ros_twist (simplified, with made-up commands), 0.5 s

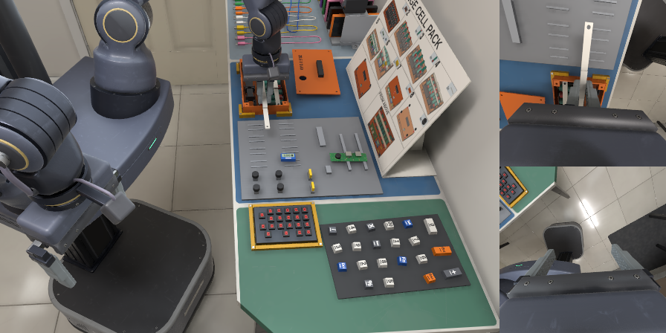R 327 -263 277, 0 0 -100, 0 -100 0, 110. L 344 330 67, 0 0 -100, -89 -46 0, 11. Base. Camera 629 -432 777, -25 58 -77, 92 40 1

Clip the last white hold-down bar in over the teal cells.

right_twist: {linear: {x: 0.000, y: 0.001, z: 0.000}, angular: {x: 0.00, y: 0.00, z: 0.00}}
right_gripper: {position: 0.110}
left_twist: {linear: {x: -0.083, y: 0.190, z: -0.012}, angular: {x: -0.01, y: 0.00, z: 0.00}}
left_gripper: {position: 0.000}
cmd_vel: {linear: {x: 0.000, y: 0.000}, angular: {z: 0.000}}
